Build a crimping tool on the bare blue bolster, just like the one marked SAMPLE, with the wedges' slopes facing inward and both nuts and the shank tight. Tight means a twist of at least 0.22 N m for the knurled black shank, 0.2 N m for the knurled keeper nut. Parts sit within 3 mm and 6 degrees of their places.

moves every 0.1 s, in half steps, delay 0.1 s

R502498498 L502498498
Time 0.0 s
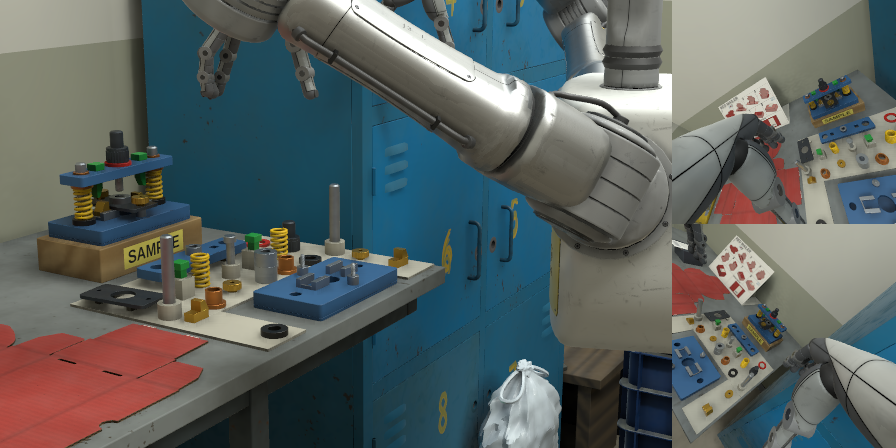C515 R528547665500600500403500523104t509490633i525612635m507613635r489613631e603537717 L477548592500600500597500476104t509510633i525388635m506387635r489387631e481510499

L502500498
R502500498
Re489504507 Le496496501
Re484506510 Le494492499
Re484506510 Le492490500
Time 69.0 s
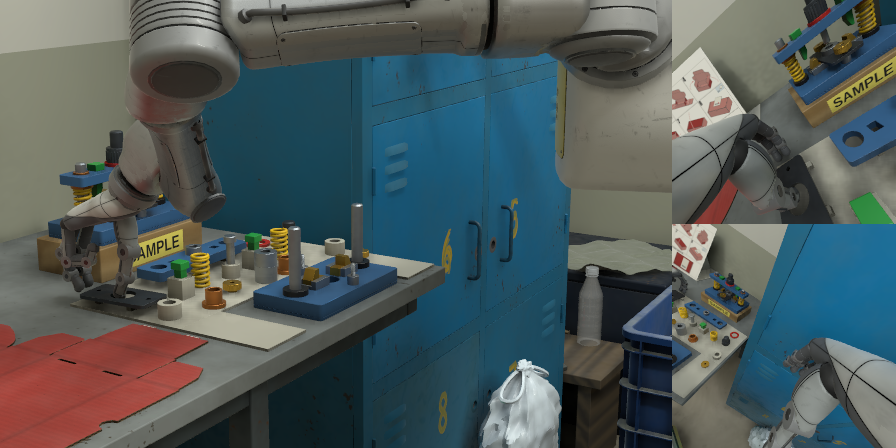C515 R553543692507599486416513552104t509490633i525612635m507613635r489613631e638538711 L421615606494600503588507452047t513481634i525418635m507418635r489456572e464527514

hold
hold
Lt500498500i500502500m500502500
Lt501495500i500505500m500505500
Li500505500m500505500
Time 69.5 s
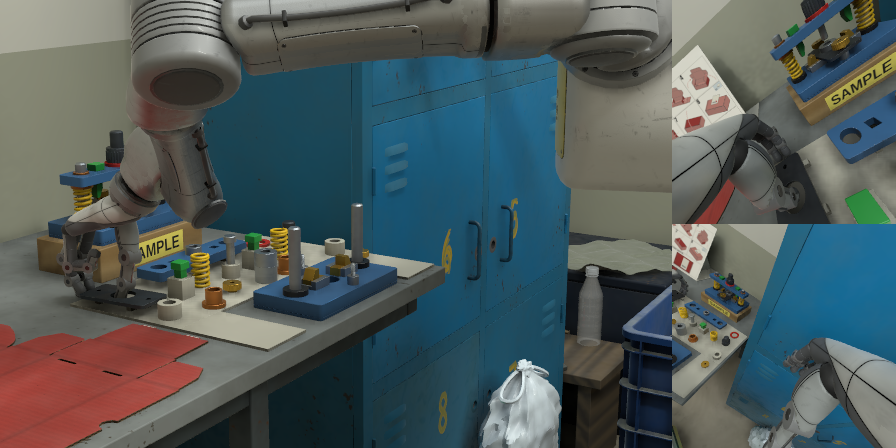C515 R553543692507599486416513552104t509490633i525612635m507613635r489613631e638538711 L422616606494600503587507452046t514480634i525418635m507418635r489456572e464527514

Lt501496500i500505500m500505500
Lt501496500i500505500m500505500
Li500505500m500505500
Lt500501500i500501500m500501500
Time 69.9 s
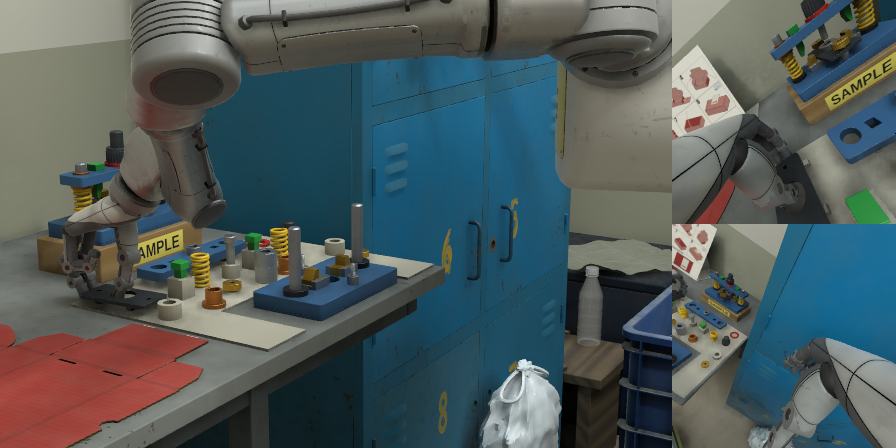C515 R553543692507599486416513552104t509490633i525612635m507613635r489613631e638538711 L421616606494600503587507452035t514475634i525424636m507424636r489456572e464527514

Lt501490498i499504499m500504498r500500498
Lt502480495i499509498m499509497r500500497
Lt502473492i499512496m499512495r500500497
Lt502474492r500500497
L500492498t502474492i499513496m500513495r500500497
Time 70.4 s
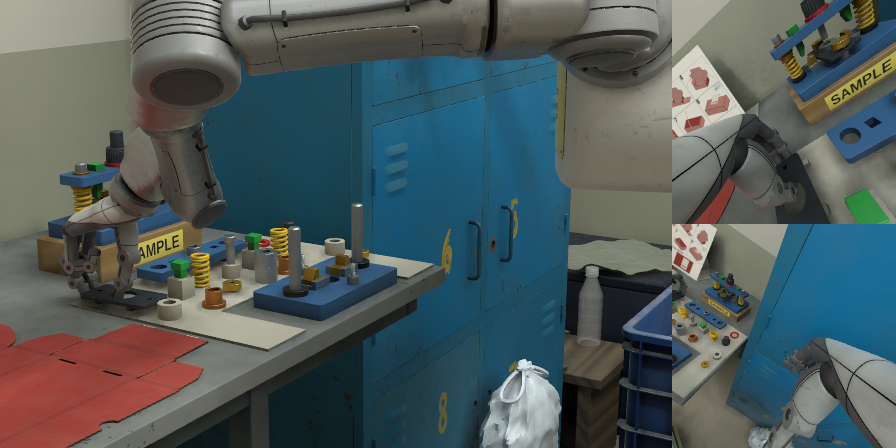C515 R553543692507599486416513552104t509490633i525612635m507613635r489613631e638538711 L422616606494600503587507452031t515473634i525426635m506426635r489456569e464528514

L500486498t502474492r500500497
L502480498t502474492i498513497r500500497
L502478498t502473492r500499497
L502484498t502473492r500499497e499480506
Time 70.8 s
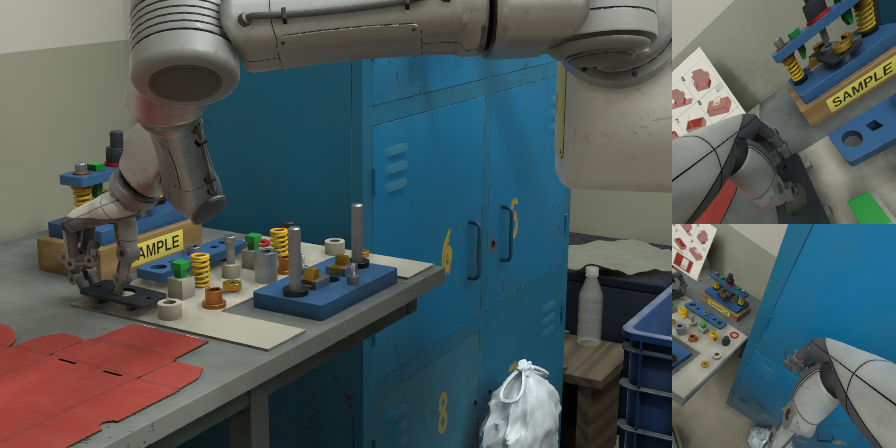C515 R553543692507599486416513552104t509490633i525612635m507613635r489613631e638538711 L421614606494600504587507452031t515474634i526427635m507427635r489456565e464525513

Lt502473492r500499497e498488511
Lt502473492r500499498
Lt502473492
Lt502473492r500498499
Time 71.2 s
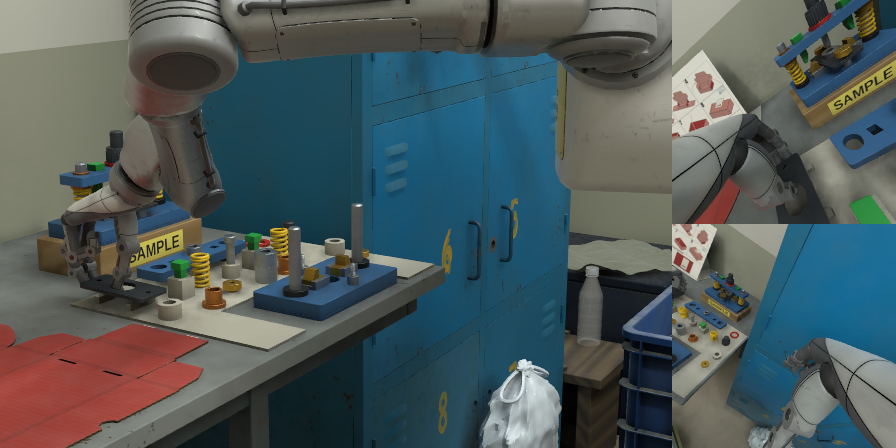C515 R553543692507599486416513552104t509490633i525612635m507613635r489613631e637538711 L421613606493600504587507452031t515474634i525427635m507427635r489455561e464524514

Lt502473492
L505482497t502473492
L512460499t502473492
L531440503500502498500t502473492
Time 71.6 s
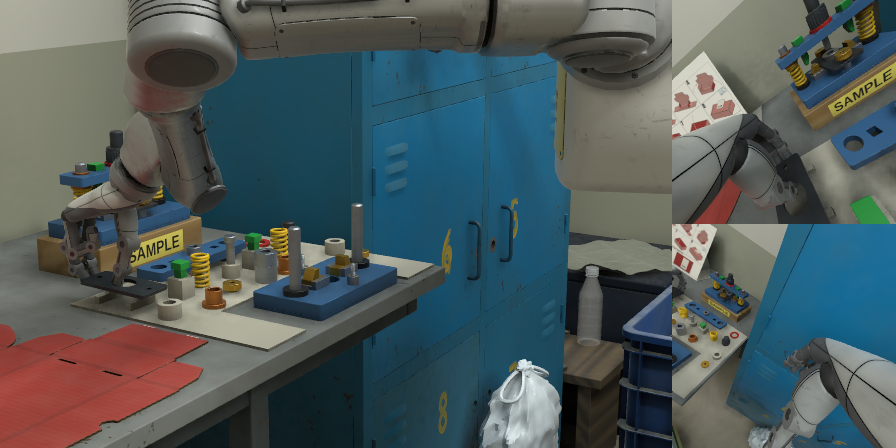C515 R553543692507599486416513552104t509490633i525612635m507613635r489613631e637538711 L422609606494600504588507452031t515473634i525427635m507427635r489453560e464521513

L557428510t502473492
L579428513498502500500t502473492e502442500
L589432515498504500500t502473492m499512496e503444505
L592436516t502473492e503450514
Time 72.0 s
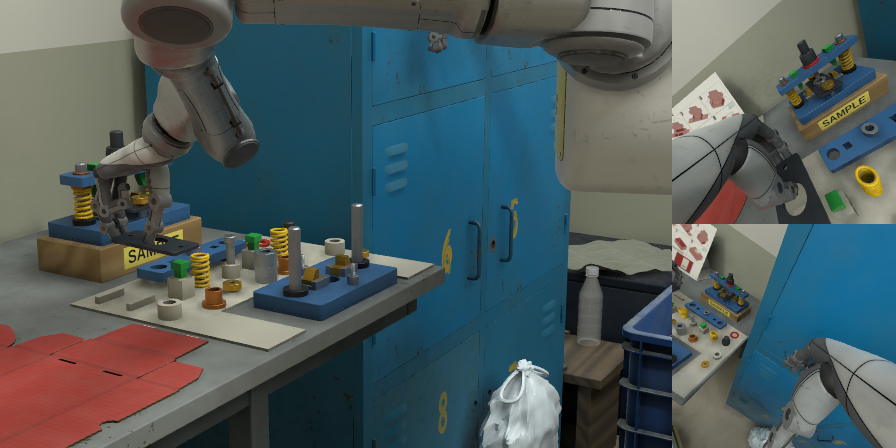C515 R553543692507599486416513552104t509490633i525612635m507613635r489613631e637538711 L437595609493600504586508450031t515473634i525427635m507427635r489453560e464510512

L594438516500504498500t502473492e504456520
L598446517500504498500t502473492e505460523
L602454516500504498500t502473492e507464531
L604460518498504498500t502473492e507468539
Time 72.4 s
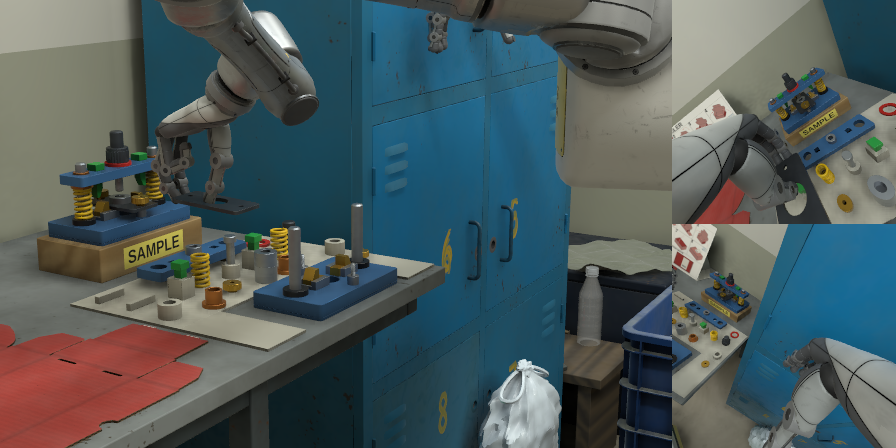C515 R553543692507599486416514552104t509490633i525612635m507613635r489613631e638538711 L458583613493600504585508448031t515473634i525427635m507427635r489453560e465502516

L609470519498504498500t502473492e507476548
L609488519500504498500t502473492e506490556
L607506519500504498500t502473491e506506564
L587536515498504498500t502473491e504532565
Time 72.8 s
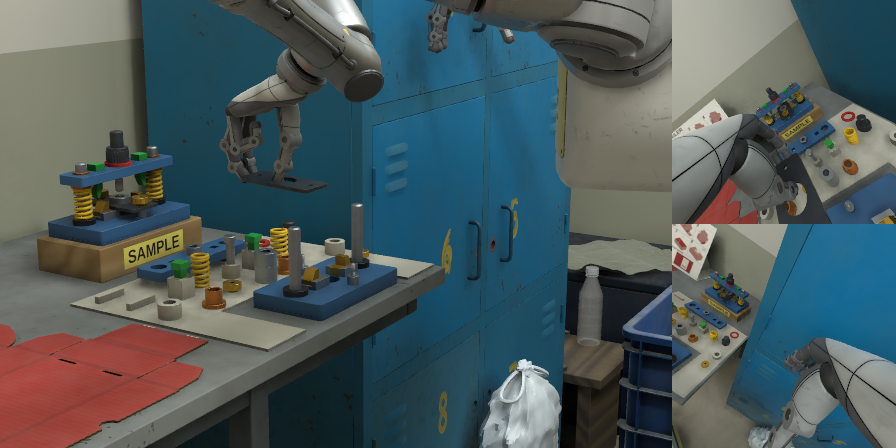C515 R553543692507599486416513552104t509490633i525612635m507613635r489613631e637538711 L480581617494600504584508446031t515473634i525427635m507427635r489453560e467500527

L561568509t501473491e500558553
L534582505t501473492e498570537
L514580499t501474492e498566521
L505570497t501473492e501560512
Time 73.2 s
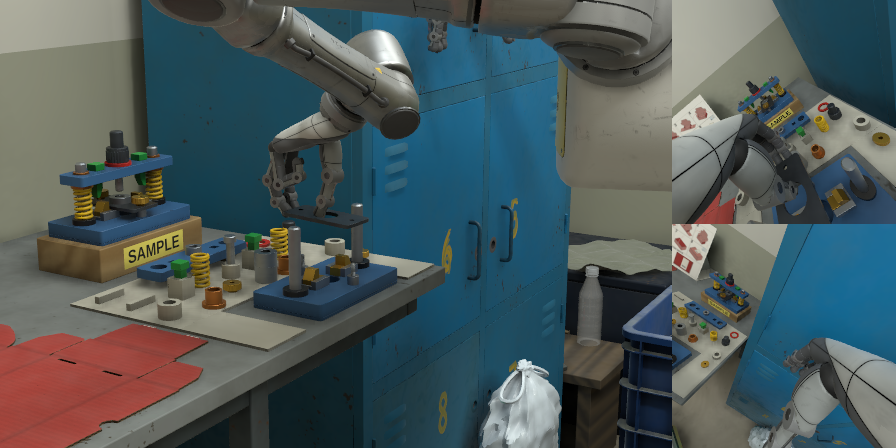C515 R553543692507599486416514552104t509490633i525612635m507613635r489613631e637538711 L489597619494600503583507445031t515473634i525427635m507426635r489453560e467513535

L503554497t501473491e502546508
L502534498t501473491e501532504
L502514498t501473491e500512502
Lt501473491
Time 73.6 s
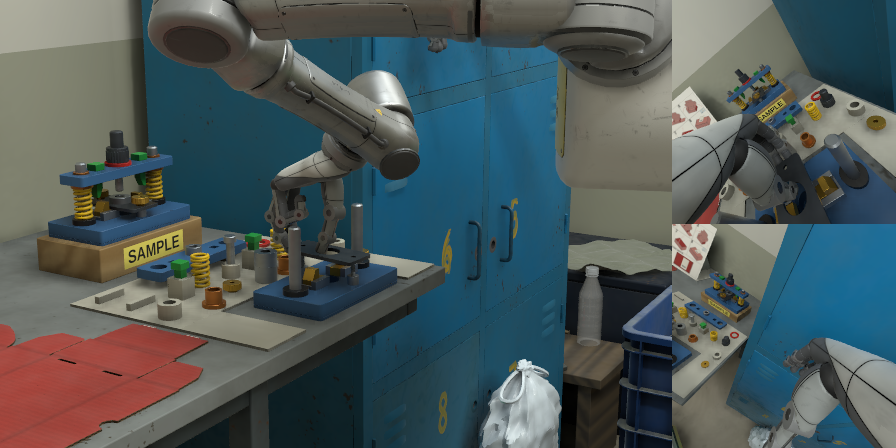C515 R553543692507599486416513552104t509490633i525612635m507613635r489613631e638538711 L489606619494600503583507445031t515473634i525427635m507426635r489453560e467520536

Lt501473491
Lt501473491
Lt501473491
Lt501474491
Lt501474491
Lt501473491
Lt501473491
Lt501474491
L502500498500500498500t501474491
